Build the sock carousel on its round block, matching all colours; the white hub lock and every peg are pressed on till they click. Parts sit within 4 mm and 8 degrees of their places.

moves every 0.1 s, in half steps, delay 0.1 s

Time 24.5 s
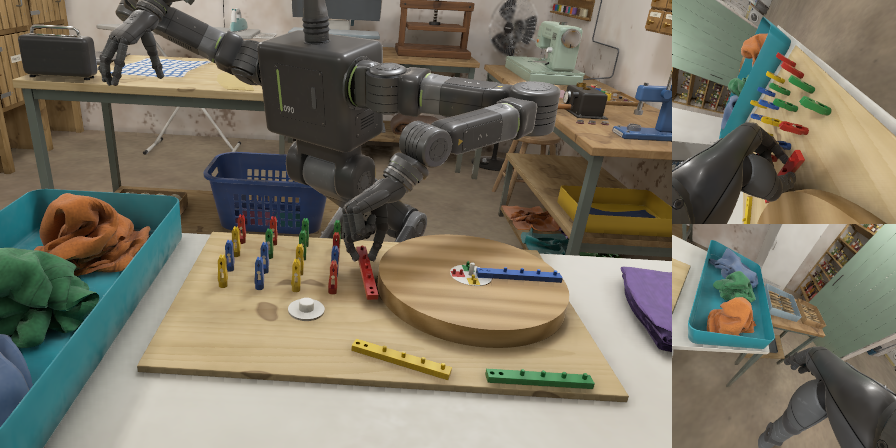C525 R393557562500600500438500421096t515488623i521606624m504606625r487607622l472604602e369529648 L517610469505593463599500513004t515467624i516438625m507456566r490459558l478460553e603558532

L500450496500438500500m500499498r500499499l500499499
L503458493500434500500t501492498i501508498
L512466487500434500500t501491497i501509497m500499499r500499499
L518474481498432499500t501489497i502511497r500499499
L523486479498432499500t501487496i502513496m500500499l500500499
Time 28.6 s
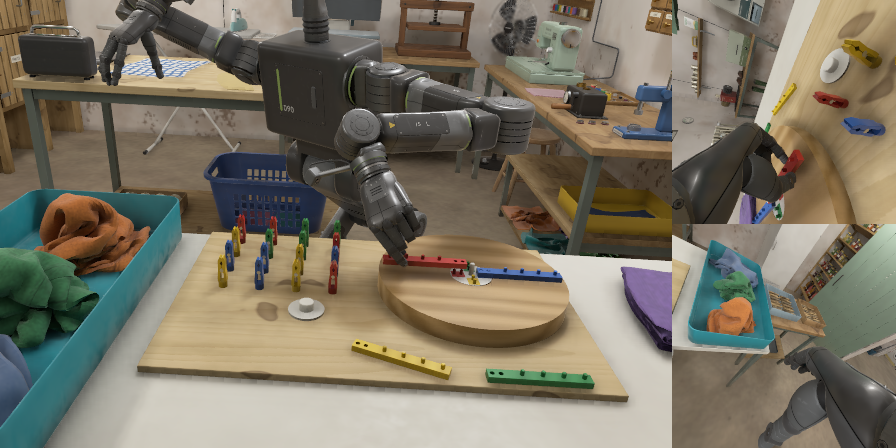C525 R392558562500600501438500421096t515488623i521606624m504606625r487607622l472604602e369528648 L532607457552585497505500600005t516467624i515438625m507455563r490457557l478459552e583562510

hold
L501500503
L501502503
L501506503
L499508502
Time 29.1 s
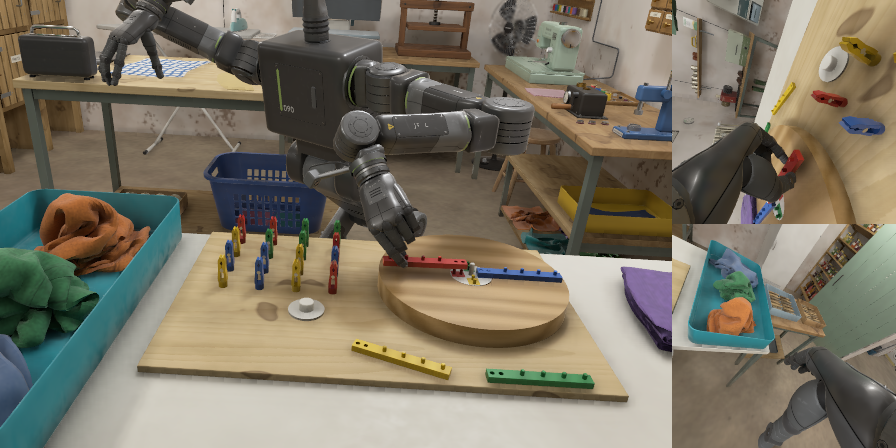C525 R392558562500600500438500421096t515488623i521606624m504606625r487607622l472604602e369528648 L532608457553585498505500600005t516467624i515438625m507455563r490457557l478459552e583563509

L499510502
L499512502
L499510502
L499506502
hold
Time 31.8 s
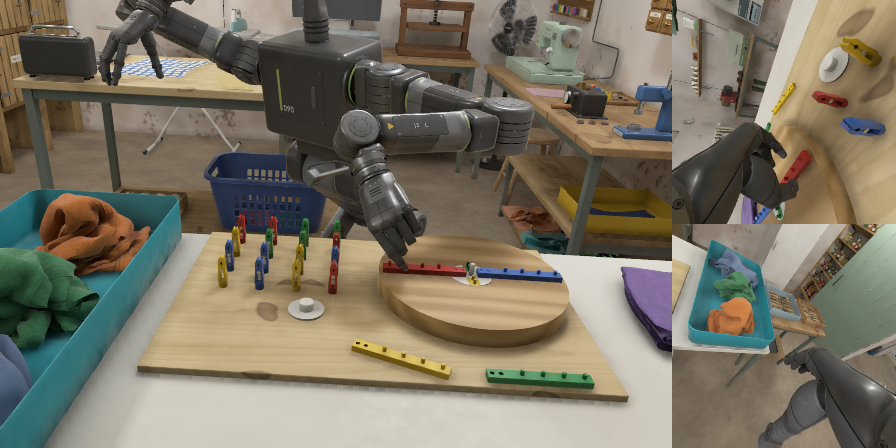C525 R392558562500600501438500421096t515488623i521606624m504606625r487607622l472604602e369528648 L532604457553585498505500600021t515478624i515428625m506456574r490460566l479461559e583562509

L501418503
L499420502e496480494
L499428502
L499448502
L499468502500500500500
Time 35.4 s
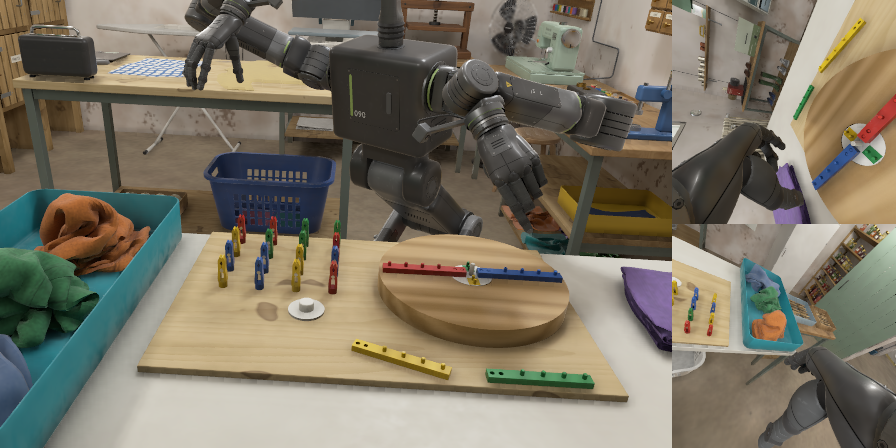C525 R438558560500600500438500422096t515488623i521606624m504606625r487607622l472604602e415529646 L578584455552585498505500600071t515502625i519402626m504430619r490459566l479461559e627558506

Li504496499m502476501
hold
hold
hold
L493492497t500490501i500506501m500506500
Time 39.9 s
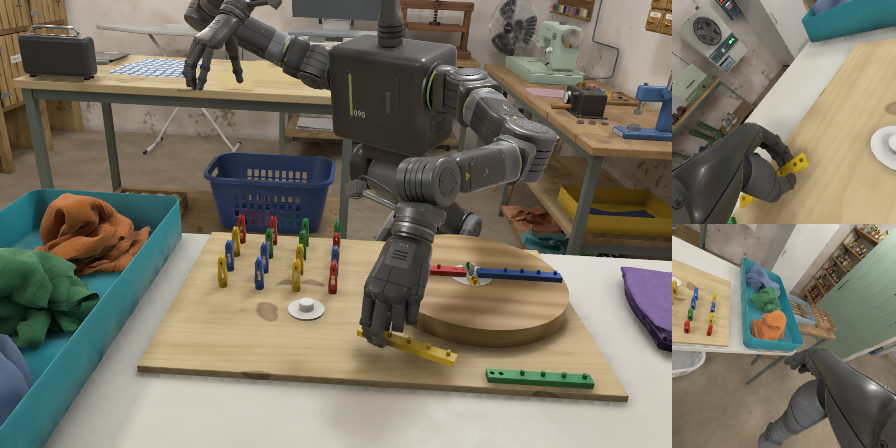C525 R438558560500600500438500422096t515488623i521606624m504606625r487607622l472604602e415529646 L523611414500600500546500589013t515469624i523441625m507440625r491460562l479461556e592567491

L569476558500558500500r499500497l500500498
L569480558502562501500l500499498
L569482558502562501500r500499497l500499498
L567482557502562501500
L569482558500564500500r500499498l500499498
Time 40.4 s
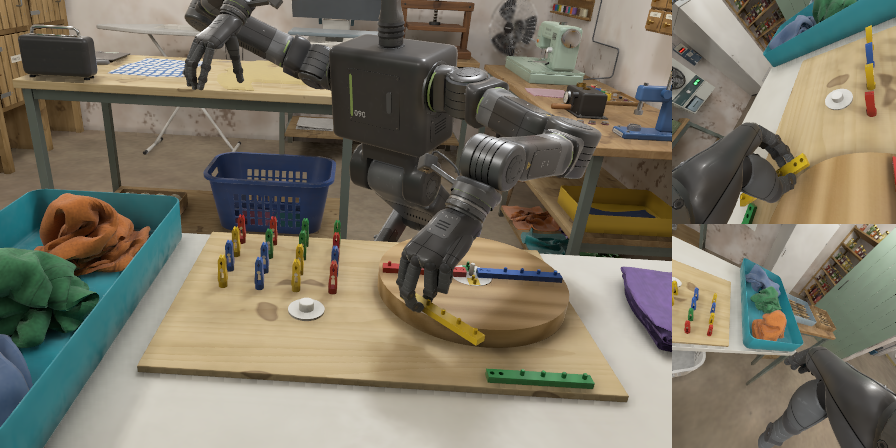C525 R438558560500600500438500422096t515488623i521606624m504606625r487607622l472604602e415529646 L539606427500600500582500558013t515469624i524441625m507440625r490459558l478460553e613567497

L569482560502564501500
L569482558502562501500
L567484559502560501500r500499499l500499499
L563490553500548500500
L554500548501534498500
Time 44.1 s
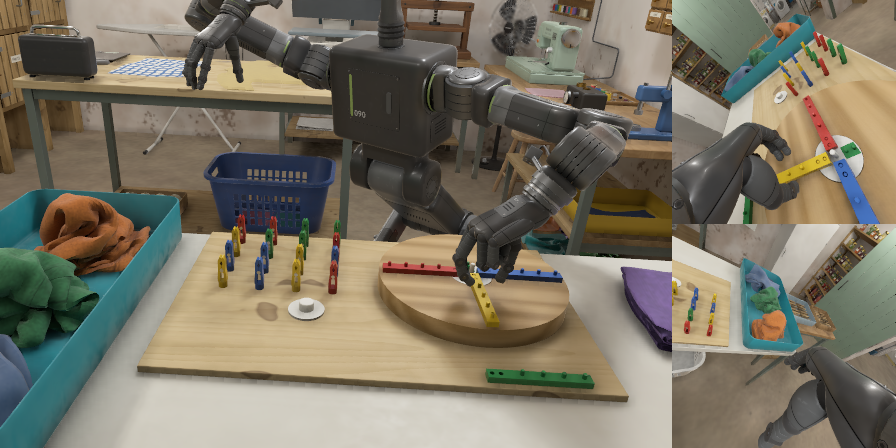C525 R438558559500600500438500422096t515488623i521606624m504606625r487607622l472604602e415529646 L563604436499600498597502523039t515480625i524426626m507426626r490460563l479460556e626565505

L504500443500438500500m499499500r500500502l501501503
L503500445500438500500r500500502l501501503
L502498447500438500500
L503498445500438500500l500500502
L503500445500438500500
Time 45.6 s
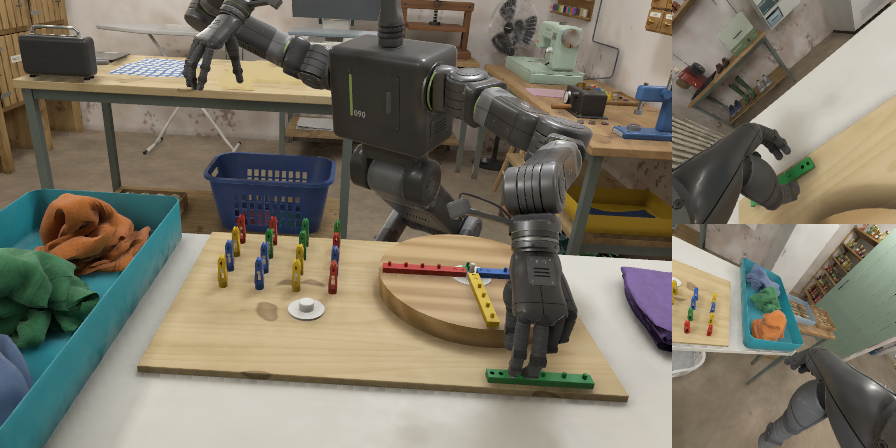C525 R438558559500600500438500422096t515488623i521606624m504606625r487607622l472604602e415529646 L565613399500600501504499600040t515481625i524426626m506426626r490460566l479461560e603567494

hold
hold
hold
L499516504t500494500i500506500m500506500
L499534504
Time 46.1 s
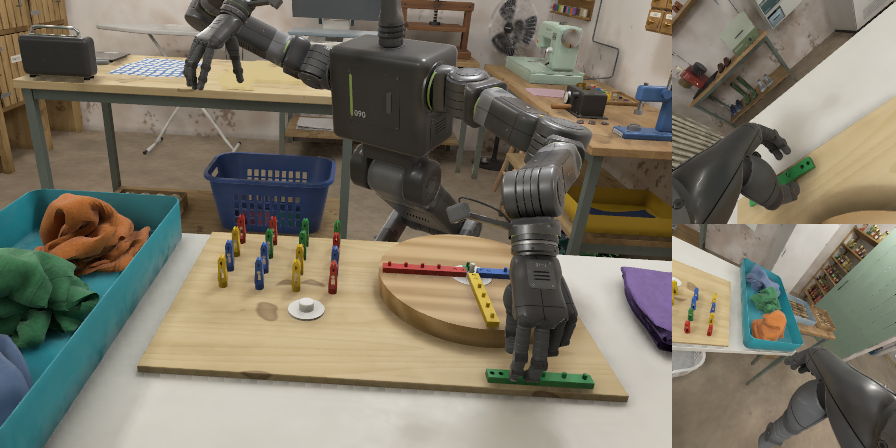C525 R438558560500600500438500422096t515488623i521606624m504606625r487607622l472604602e415529646 L565614399500600500504500600039t515480625i524426626m506426626r490460566l479461560e603568494

L499534504i500506500
L499518502t500495500i500506500m500506500
Lt500496500i500506500m500506500
Lt500495500i500506500m500506500
Lt500494500i500506500m500506500
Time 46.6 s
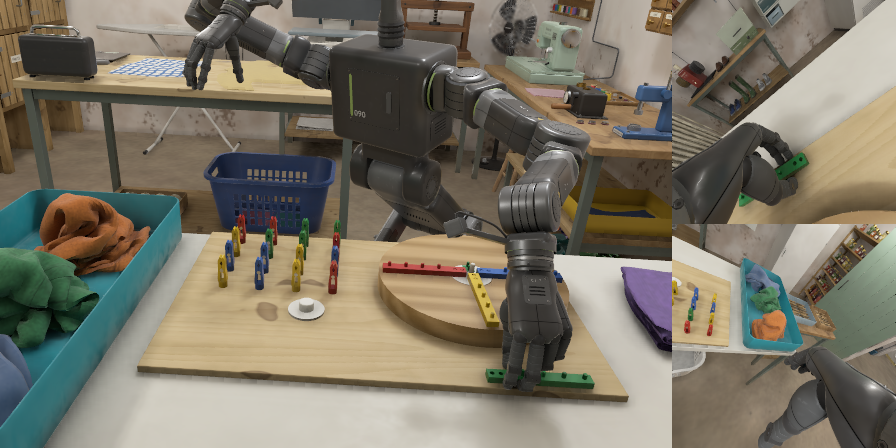C525 R438558560500600500438500422096t515488623i521606624m504606625r487607622l472604602e415529646 L565619400500600500504500600022t515474625i524437626m506436626r490460566l479461560e603569494

Lt500494500i500506500m500506500
Lt500494500i500506500m500506500
Lt500498499i499507499m500506499
Lt501493498i499503499m500502499
L501498503t501486496i498505498m500504497r500500498l500500498
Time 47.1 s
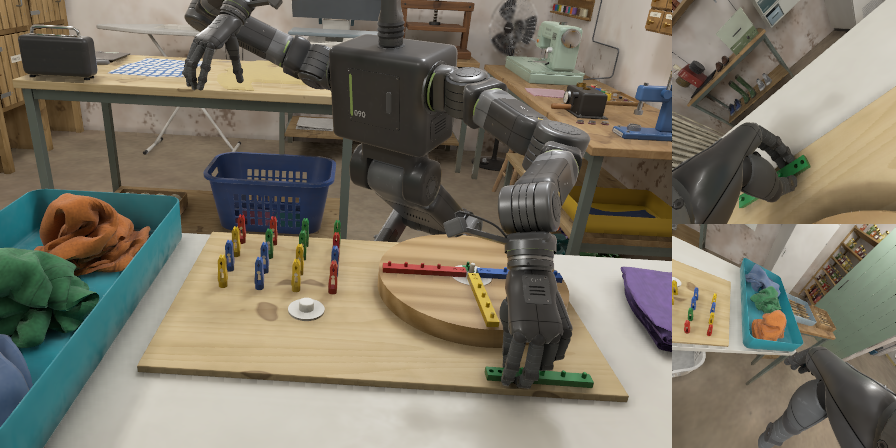C525 R438558560500600500438500422096t515488623i521606624m504606625r487607622l472604602e415529646 L565619400500600500504500600014t515472625i524443626m506442626r490460566l479461560e603569494

L500486504t502478493i498507497m500506496r500500497l501500497
L500470504500498500500m500508496
L499446513499494502500i499509496r500500497l501499497
L498432525500486500500t502482495m499510496r500500497
L498430547500470500500l500500498
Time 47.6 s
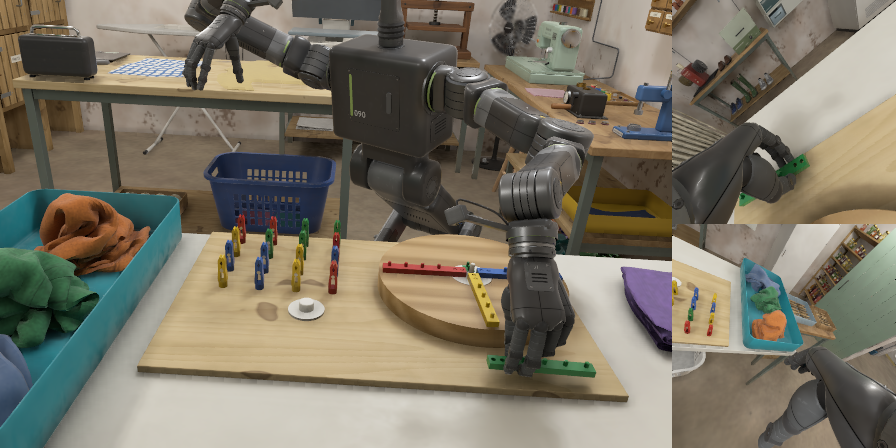C525 R438558559500600500438500422096t515488623i521606624m504606625r487607622l472604602e415529646 L565613401500600500501500600013t515469624i524442626m507441626r490460562l479461556e604568494

L496438568500454500500r500500497l500500498
L497454583500444500500
L497468587501440498500t503481494i498509497r500500497l500499498e519486507
L498480590503436499500e507488503
L496484591502436501500
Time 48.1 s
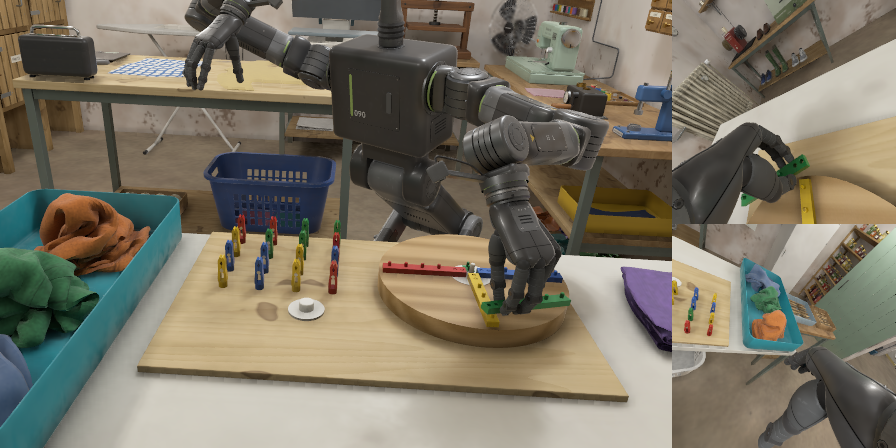C525 R438558560500600500438500422096t515488623i521606624m504606625r487607622l472604602e415529646 L564601420500600499456500590013t515470625i524442625m506442626r491460558l479460553e611563497

L496486591502436501500t502481494r499499499l500499498
L496486589503438499500
L497488576503446499500
L495490565503456499500r500499499l500499499e486480492
L495492556503462499500e493450497
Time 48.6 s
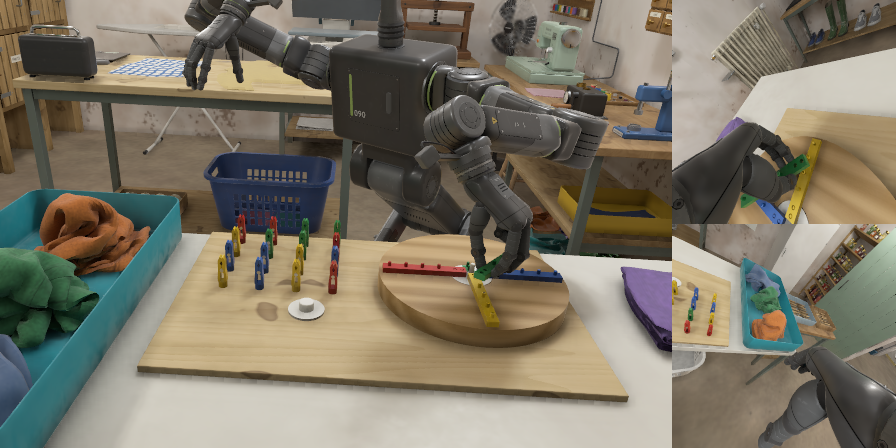C525 R438558560500600500438500422096t515488623i521606624m504606625r487607622l472604602e415529646 L564598439500600499420500560013t515470625i524442625m506442626r490459557l478459551e610562496

L496490557503462499500e492426499
L497488561502458501500r500498499e490414503
Re500500500 L499490566502454501500e487416506
Re501498498 L498492575502448501500e484422508
L498500585503444499500e484434508
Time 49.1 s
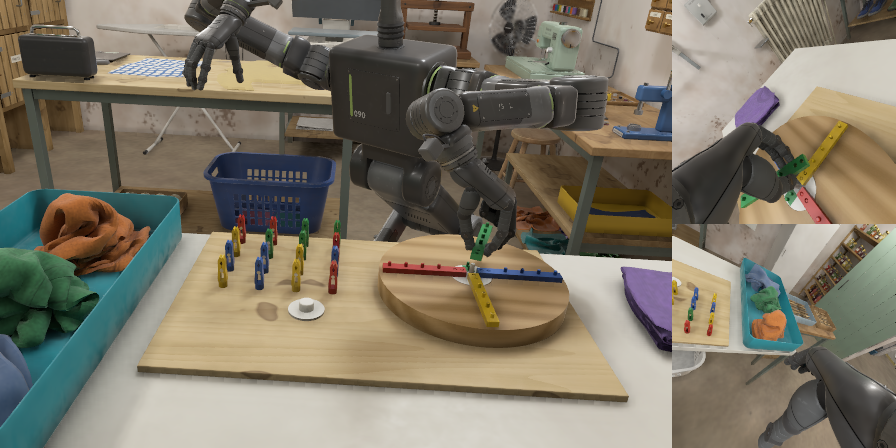C525 R438558560500600500438500422096t515488623i521606624m504606625r487607622l472604602e415529646 L563597452500600499405500532013t515470625i524442625m506442626r490457556l478458551e609547497

L499518582503452499500e489460506
L499536566503466499500
L499546540502480501500
L499540519
L500524506
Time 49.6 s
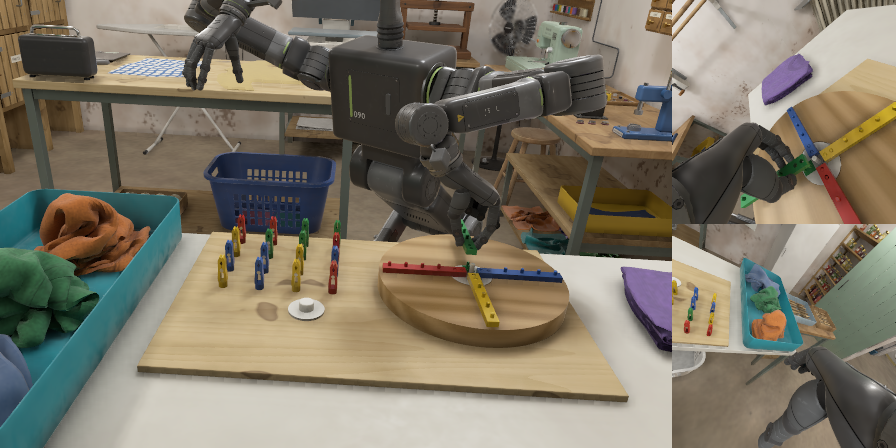C525 R438558560500600500438500422096t515488623i521606624m504606625r487607622l472604602e415529646 L563605467500600499400500501013t515470625i524442625m506442626r490457556l478458551e607541497

L500510504
hold
hold
hold
L502500501505498498500
L504504500510498497500
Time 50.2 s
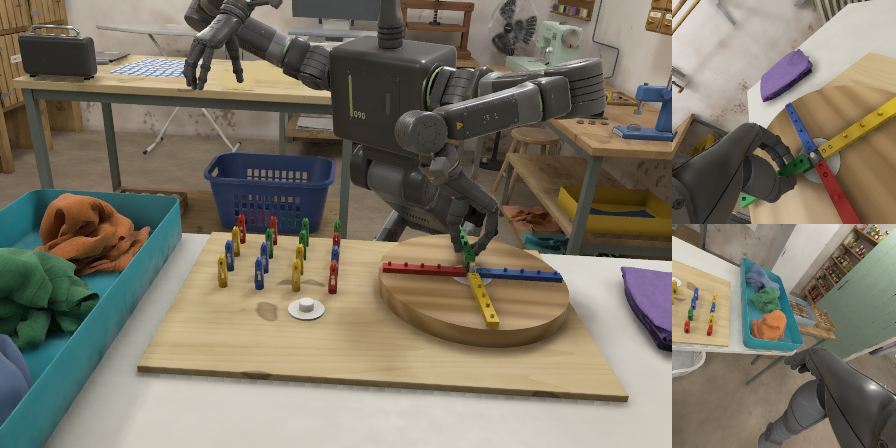C525 R438558560500600500438500422096t515488623i521606624m504606625r487607622l472604602e415529646 L563606467500600500400500501013t515470625i524442625m506442626r490457556l478458551e607542497

L503506499
L502504501
L501504503
L501508503
L501510503
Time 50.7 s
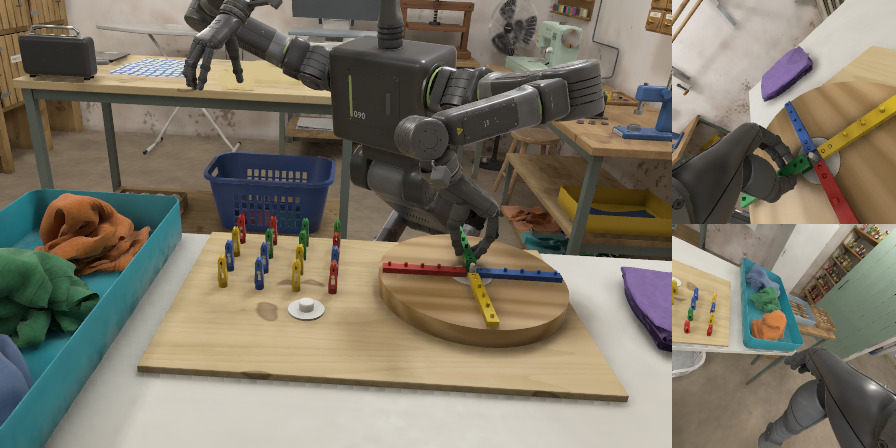C525 R438558560500600500438500422096t515488623i521606624m504606625r487607622l472604602e415529646 L563608467501600504400501500013t515470625i524442625m506442626r490457556l478458551e606542496

L500510500
L499508502
L499506502
R501498503 L501502503
hold
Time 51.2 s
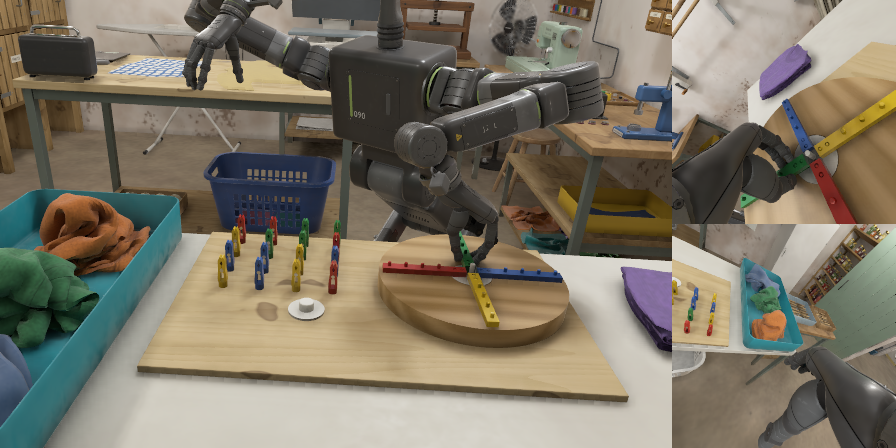C525 R438558560500600500438500422096t515488623i521606624m504606625r487607622l472604602e415529646 L563611467501600504400501500013t515470625i524442625m506442626r490457556l478458551e605543496

hold
hold
Lt501485496i499507498m500507497
L499496502t500495499i499502499m500502499
L499494502t500501500i500499500m500499500
L499490502t500501500
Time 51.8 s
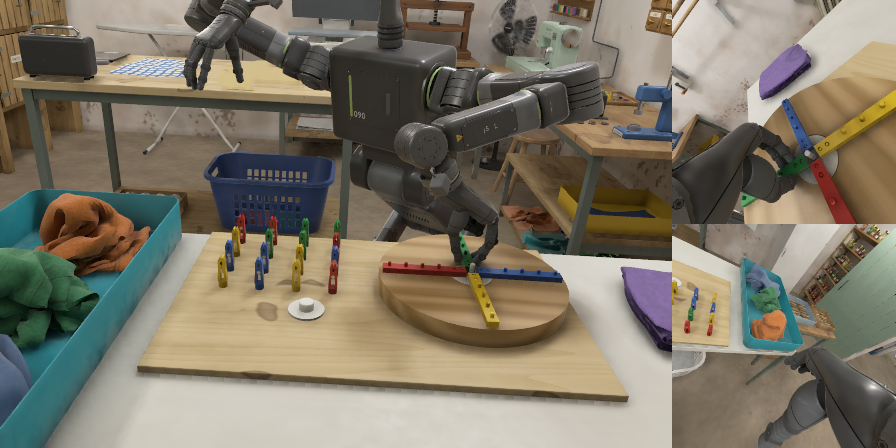C525 R438558560500600500438500422096t515488623i521606624m504606625r487607622l472604602e415529646 L563611467501600504400501500014t515470625i524441625m506441626r490457556l478458551e605543496

L501480503t500502500i500498500m500498500
L497468501t500502500i500498500m500498500
L483458495t500505500i500493500m500493500r500501501l500501501
L465456486t500508500i500489500m500489500r500501502
L448460479t500505500r500502506l501502505e444476488
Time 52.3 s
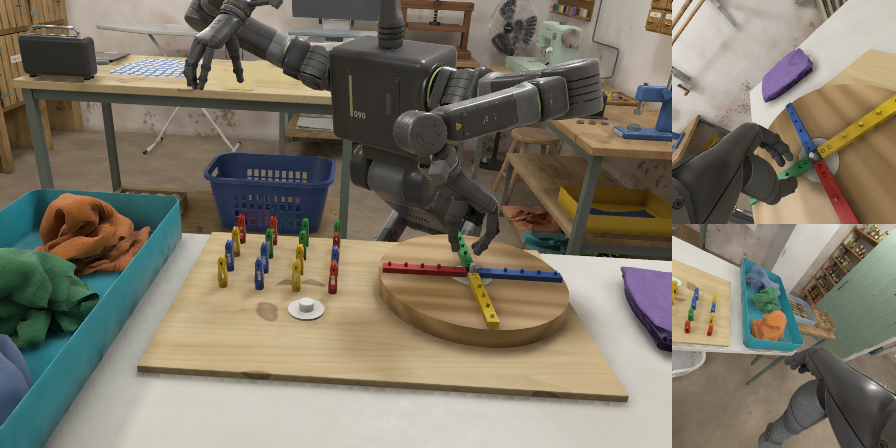C525 R439557560500600500438500422096t515488623i521606624m504606625r487607622l472604602e415529646 L560603466501600504400501501027t515476625i524434626m506434626r490458557l478459551e603541496

L443468477r500501504l500501504e434474488
L450480480r500503505l501502506e444484490
L465492486r500502503
L481498493t501499500r500501503l501501504
Lr500500502l500500502
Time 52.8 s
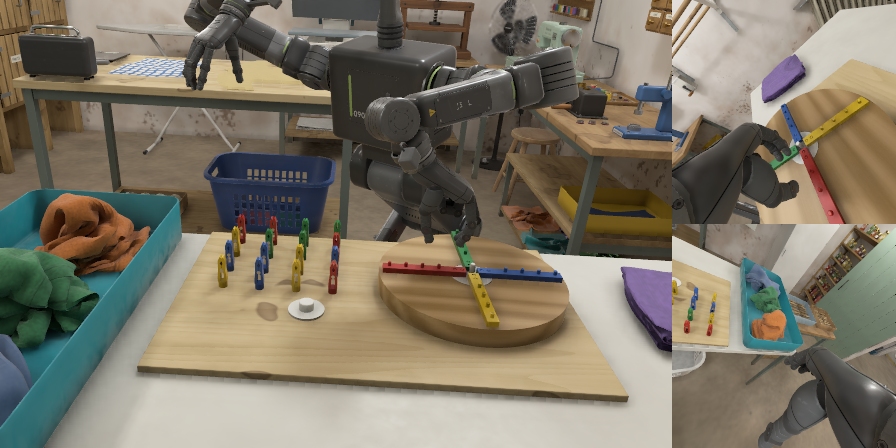C525 R438558560500600500438500422096t515488623i521606624m504606625r487607622l472604602e415529646 L550600461501600504400501500035t515478625i524429626m506428626r490461563l479461558e591537494

hold
Lr500499502
hold
Lt500501500i499498501m500501499
Lt500508501i498490502m499511493
Lt499520501i496478501m499525476
Lt500529499i496471498m499525462
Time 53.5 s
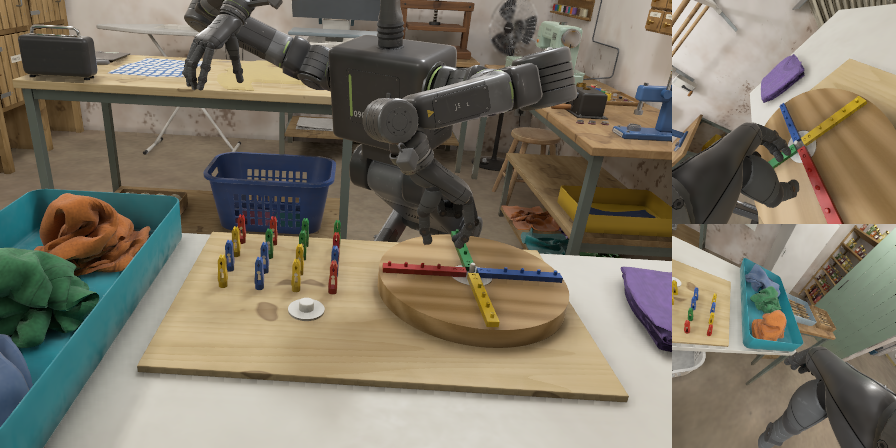C525 R438558560500600500438500422096t515488623i521606624m504606625r487607622l472604602e415529646 L550600461501600504400501500036t515479625i523425627m506431624r490460566l479461559e591537494

Lt500527497i494476496m502515462
Li494487497m501505475
Lm500502489
Lm500501494
Lm500500496
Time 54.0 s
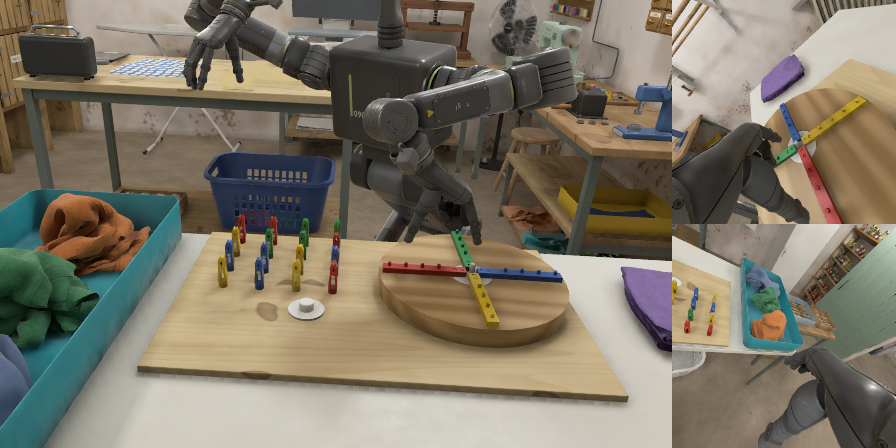C525 R438558560500600500438500422096t515488623i521606624m504606625r487607622l472604602e415529646 L550600461501600504400501500071t515512623i515395624m506457578r490460566l479461559e591537494

hold
hold
L490490498t500490501i500505501
L478484491500506500500t500484502i500510502
L457486483500518500500t500485501i500513501
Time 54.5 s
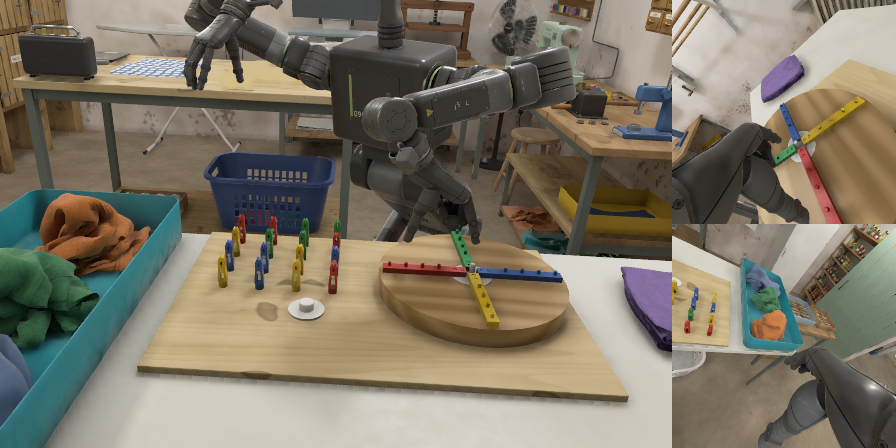C525 R438558560500600500438500422096t515488623i521606624m504606625r487607622l472604602e415529646 L548599461501600504400501501065t515507624i515398625m506456575r490460566l479461559e591537494

L441494476498530499500t500488500i500514500
L430500472497546501500t500489500i500511500
L428504471497556501500t500488500i500512500e454492501
L432504470497564501500t500498500i500504500e459492501
L432502470497566501500t500495500i500505500m500500499r500500499e465494501
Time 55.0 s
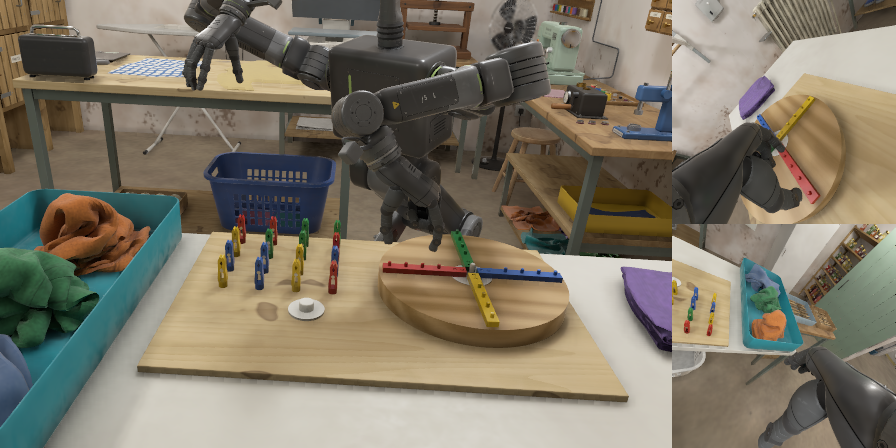C525 R438558560500600500438500422096t515488623i521606624m504606625r487607622l472604602e415529646 L532599453502600503408501539034t515486625i515419625m506456575r490460566l479461559e577536493

L432504470497566503500t500501500r499500500e476498501
L431504472499564504500t500498500i500505500e478502500
L432506470499566502500t500497500i500505500r500500501e479506498
L430504470499566502500t500496500e485504500
L432504470497566503500t500496500e487504499
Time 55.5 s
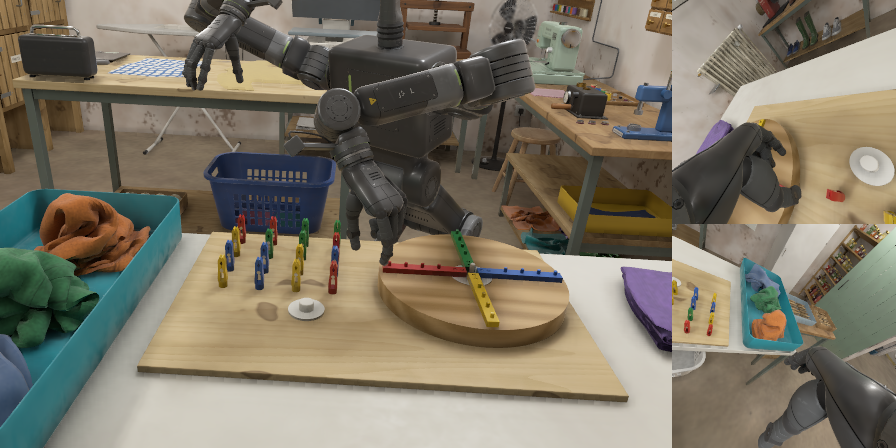C525 R438558560500600500438500422096t515488623i521606624m504606625r487607622l472604602e415529646 L516600447503600502438500578030t515485625i515423625m506456574r490460566l478461559e573536493

L432504470499564504500t500494499i500507499r500500499
L432510470499566504500t500499500i500501500r500500499
L434518471499564504500r499500500
L443532475499554504500r500500501
L453542479499542504500
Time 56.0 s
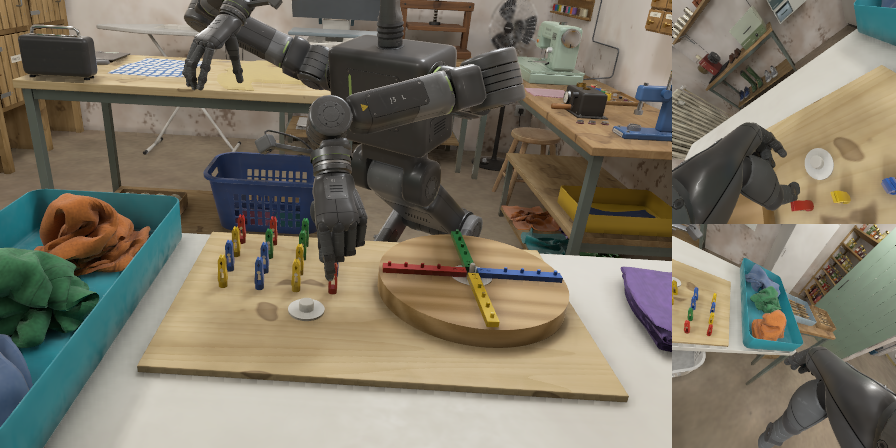C525 R438558560500600500438500422096t515488623i521606624m504606625r487607622l472604602e415529646 L498604439501600500491500600026t515482625i515425625m506456574r490460566l478461559e568540492

L469546485499528502500e484528496
L483540493499514502500e488522497
L496522499e494508500
hold
L502498501499500502500
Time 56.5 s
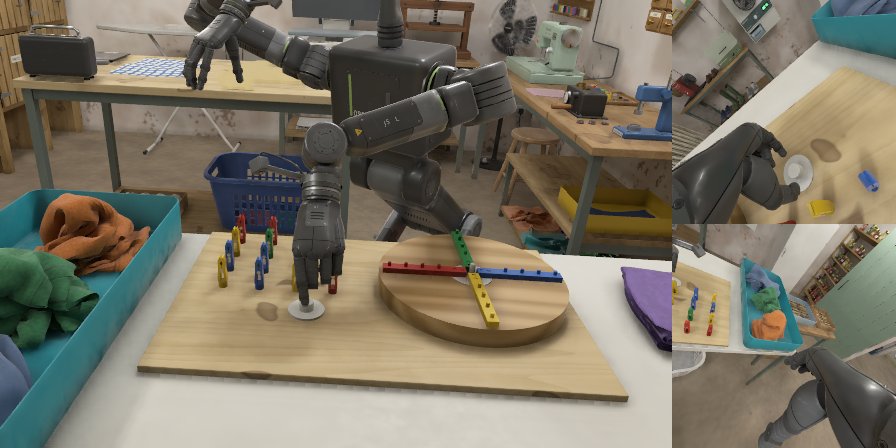C525 R438558560500600500438500422096t515488623i521606624m504606625r487607622l472604602e415529646 L493613437501600500504500600026t515482625i515425625m506456574r490460567l478461559e566545492

hold
hold
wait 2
L504498501
hold
hold
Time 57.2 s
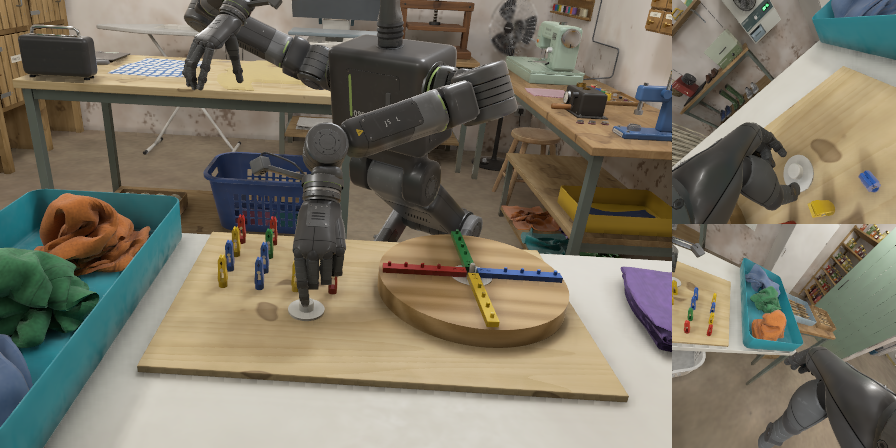C525 R438558560500600500438500422096t515488623i521606624m504606625r487607622l472604602e415529646 L494613437500600500504500600026t515482625i515425625m506456574r490460567l478461559e566544492

L502498501
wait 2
L501516503t500494500i500505500
L501530503
L501530503t500494500i500505500
L500516500t500495500i500505500
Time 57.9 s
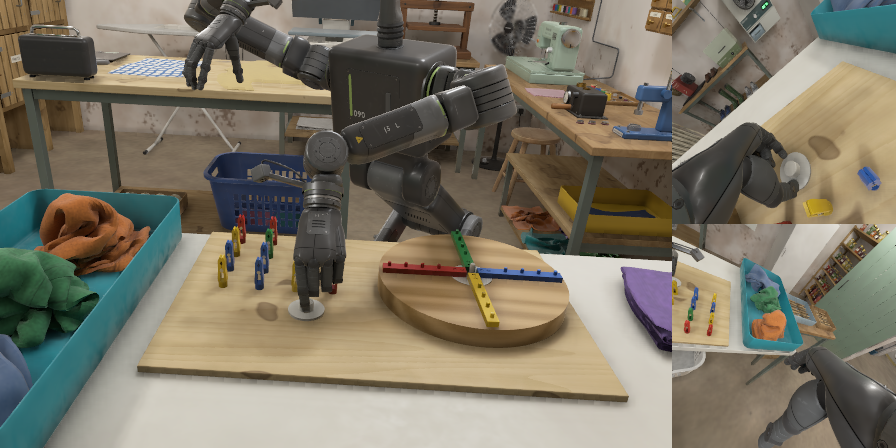C525 R438558560500600500438500422096t515488623i521606624m504606625r487607622l472604602e415529646 L494617437500600500504500600019t515477625i515429625m506456574r490460567l478461559e566546492

Lt500495500i500505500
Lt500495500i500505500
Lt500494500i500506500
Lt500495500i500506500
Lt500495500i500501500
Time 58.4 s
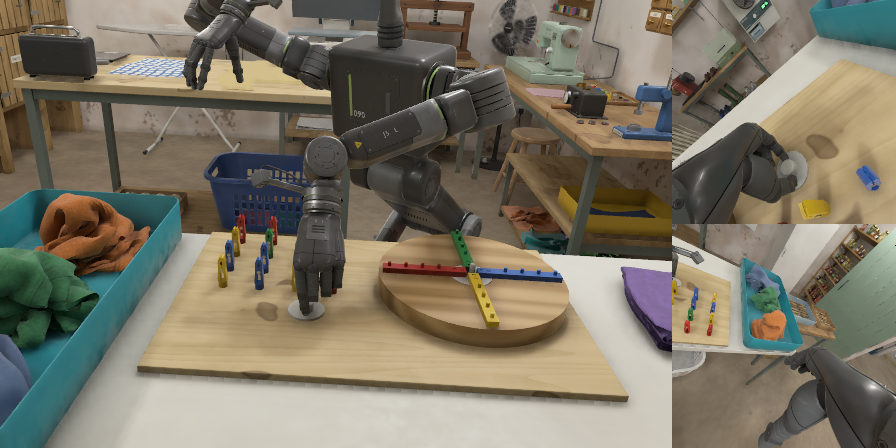C525 R438558560500600500438500422096t515488623i521606624m504606625r487607622l472604602e415529646 L494618437500600500504500600010t515471625i515434626m506456574r490460567l478461559e566547491

L501496503t501493498i501507498r500500499
L503486503t501487496i502513496m500500497r500500497l501499498
L506470502t502482493i503519493
L519454506t501483494m500500497r500500497l501500497
L538448513t501482494i502519494m500500497r500500497l500500498
L567454521i502518494m500500497r500500497l500500498e572466503
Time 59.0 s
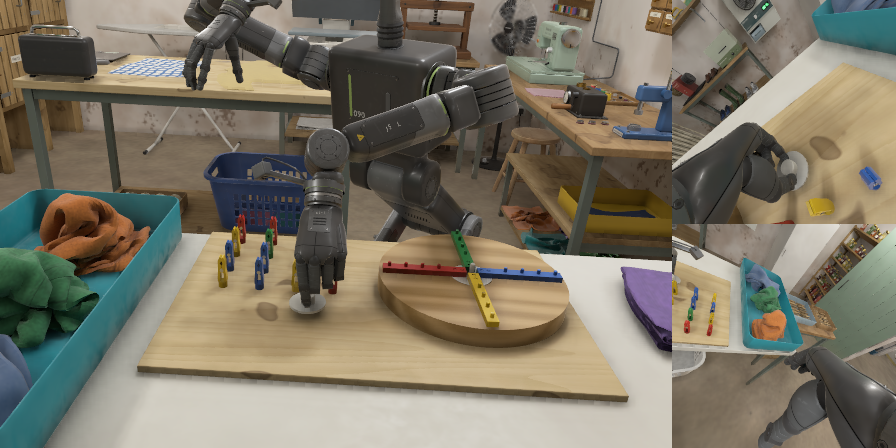C525 R438558560500600500438500422096t515488623i521606624m504606625r487607622l472604602e415529646 L495614437500600500504500600008t515469624i516436625m506456571r490460564l479460557e568545491

L593466527m500500497r500500497l500500498
L612474532
L621478536m500500497r500500497l500499498
L625478538
L624476539m500500497r500499497l500499498
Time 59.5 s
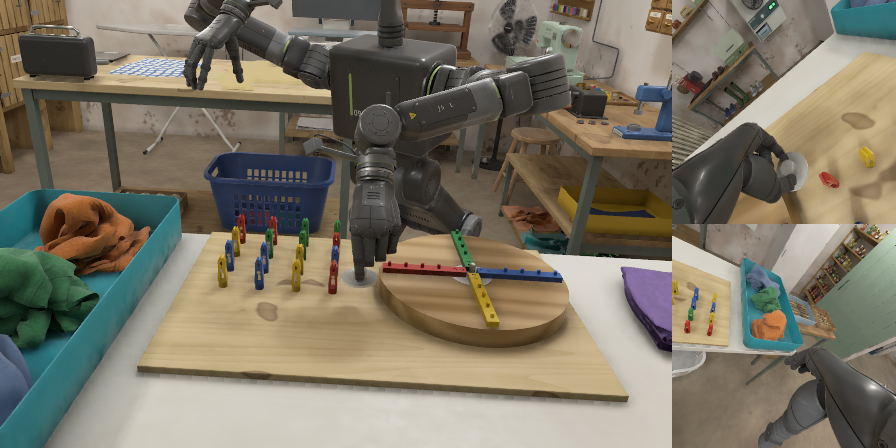C525 R438558560500600500438500422096t515488623i521606624m504606625r487607622l472604602e415529646 L517605443500600499504501600008t515470624i515437625m506456567r490460560l479460554e592540493

L624476539
L625476538m500499498l500499498
L618478535t502481494m500499498r499499499
L608480533
L592488529
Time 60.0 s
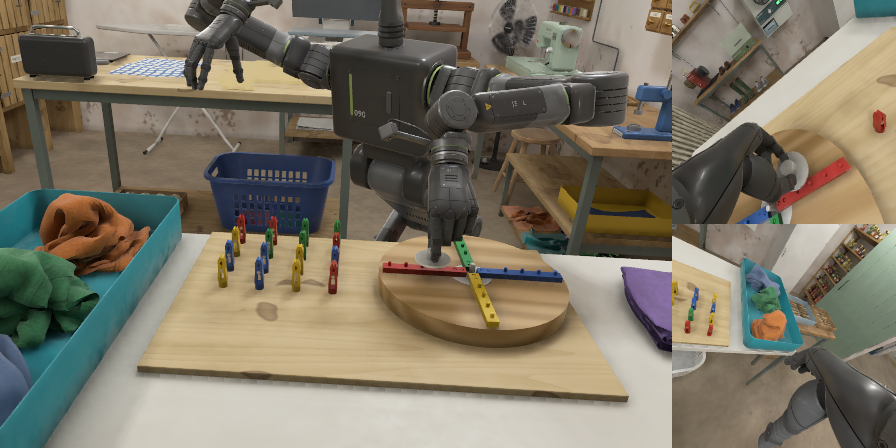C525 R439558560500600500438500422096t515488623i521606624m504606625r487607622l472604602e415529646 L550600453499600499504501600008t515469624i515437625m506455563r490459557l478458551e628550507

L575498524r500498499
L548512515
L523522507
L507520505
L501508503
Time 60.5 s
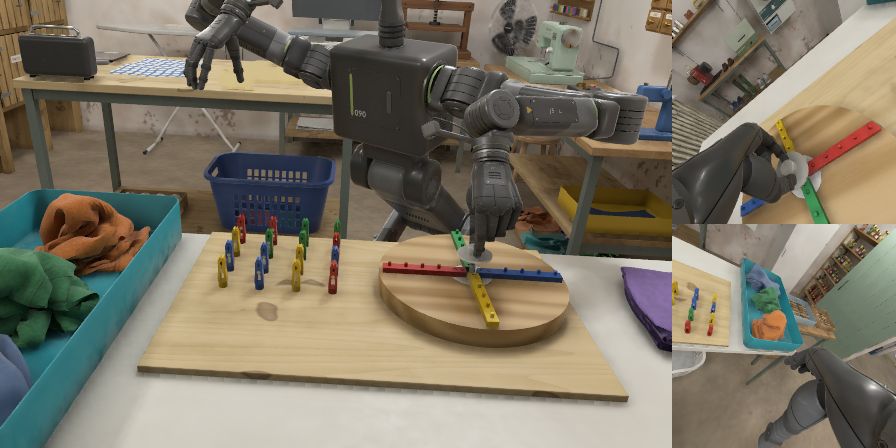C525 R439557560500600500438500422096t515488623i521606624m504606625r487607622l472604602e415529646 L563601456500600500504500600008t515469624i515437625m506455563r490457556l478458551e636557514

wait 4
L499496502
hold
hold
L499500504500500504500
L499504504500500506500
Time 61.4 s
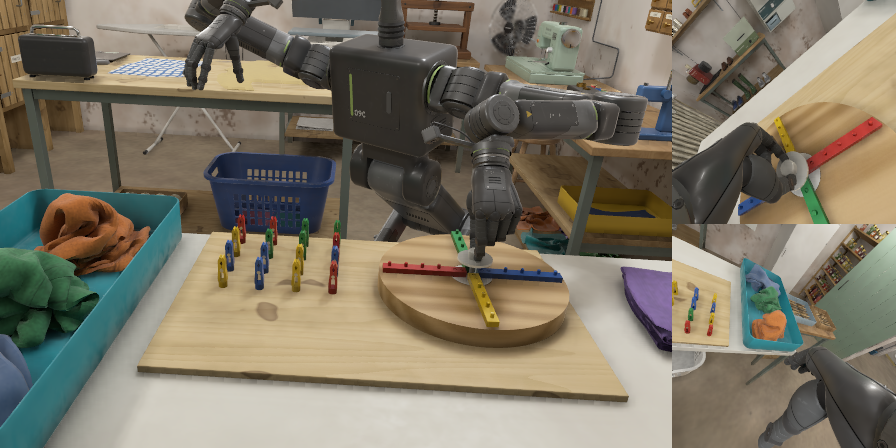C525 R438558560500600500438500422096t515488623i521606624m504606625r487607622l472604602e415529646 L563602456500600500504500600008t515469624i515437625m506455563r490457556l478458551e637558514

L499508502500500506500
L499510502
L499514502
L499518502
L499520502
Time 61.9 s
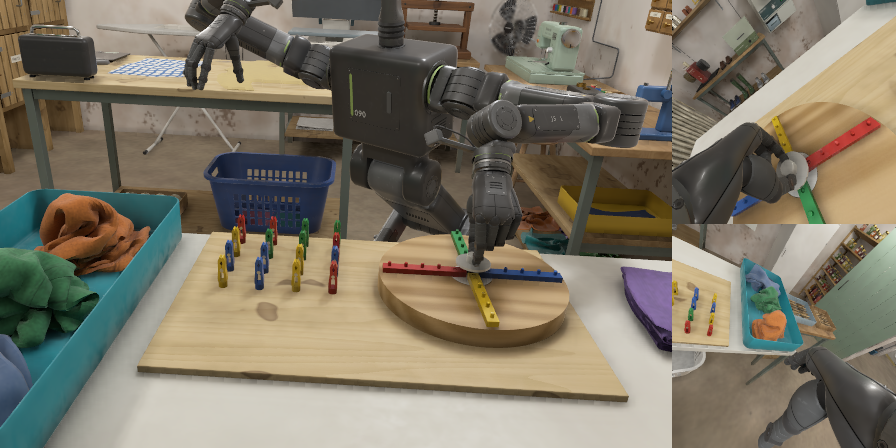C525 R438558560500600500438500422096t515488623i521606624m504606625r487607622l472604602e415529646 L563605457496600500504500600008t515469624i515437625m506455563r490457556l478458551e638559515

L501518503
L501516503
L501520503
L501522503
hold
